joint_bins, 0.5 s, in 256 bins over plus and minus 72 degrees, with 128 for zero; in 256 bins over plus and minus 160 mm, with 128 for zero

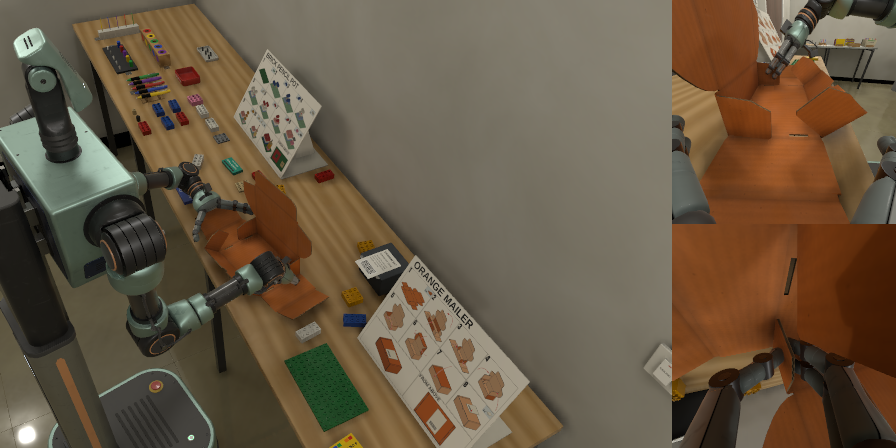R joints -3 -7 100 18 -62 -104, 528 -117 803, 55 36 -75, -23 93 27, 0, tips 0 -7 144, 12 7 146, -12 7 146. L joints 19 14 48 88 -92 -25, 484 143 807, 4 -97 -24, -100 -3 -4, 126, tips 0 101 127, 12 -102 129, -12 -101 129. Torso joints 745. Base. Camera -194 -1079 2158, 49 53 -69, 77 -63 6

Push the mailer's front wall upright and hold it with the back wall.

128 128 128 128 128 128 0 128 128 128 128 128 128 128 128 128 130 123 122 124 131 124 255 128 128 128 128 128 128 128 128 128 128 128 128 128
